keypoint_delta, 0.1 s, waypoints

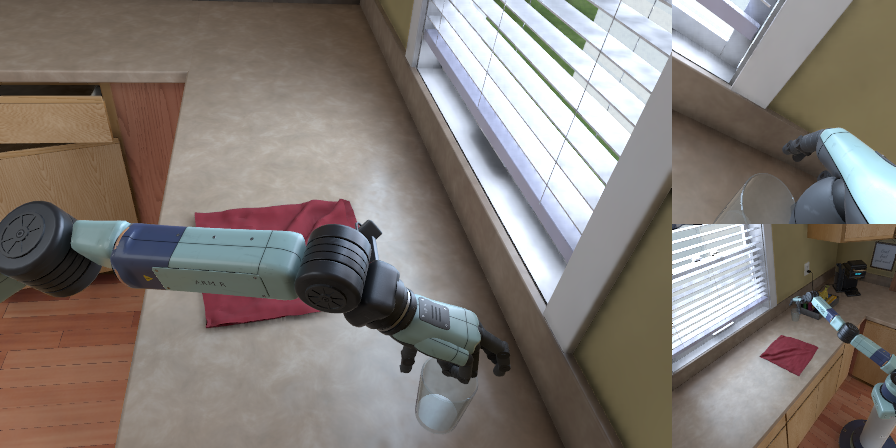R 190 582 409, 26 96 -1, 96 -26 -10, 96, tips 15 -12 123, 24 105 124, 6 106 125, -10 40 66, -21 39 59. Camera 1614, 4 65 76, 100 -7 0

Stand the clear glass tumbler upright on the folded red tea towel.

R507536500484497498487509498t500500500i500500500m500500500r500500500l500500500
